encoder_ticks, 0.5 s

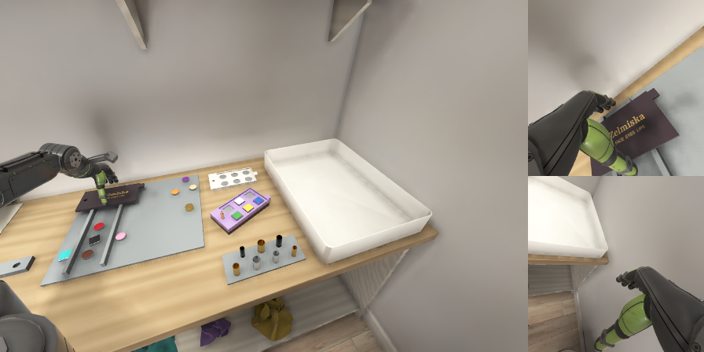R joints 88 82 -60 134 -100 87 -130, 378 -302 243, 0 0 -100, 100 0 0, 96, tips 15 -12 123, 21 106 124, 4 106 125, -13 107 122, -28 104 102. L joints 81 87 -95 60 84 -44 18, 407 742 57, -3 0 -100, -77 -64 2, 96, tips 15 13 122, 21 -106 124, 4 -107 125, -12 -108 121, -28 -105 102. Torso joints 343. Base. Camera 100 35 546, 73 31 -61, 39 -92 0
3048,2980,1370,3567,915,3042,573,96,15,-12,123,21,106,124,4,106,125,-13,107,122,-28,104,102,2970,3036,971,2732,3008,1553,2256,96,15,13,122,21,-106,124,4,-107,125,-12,-108,121,-28,-105,102,343,0,0,2048

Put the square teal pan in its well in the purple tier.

3048,2980,1370,3567,915,3042,573,96,15,-12,123,21,106,124,4,106,125,-13,107,122,-28,104,102,2970,3036,971,2731,3009,1553,2256,73,15,13,123,15,-106,124,6,-43,79,-10,-39,80,-21,-41,89,343,0,0,2048
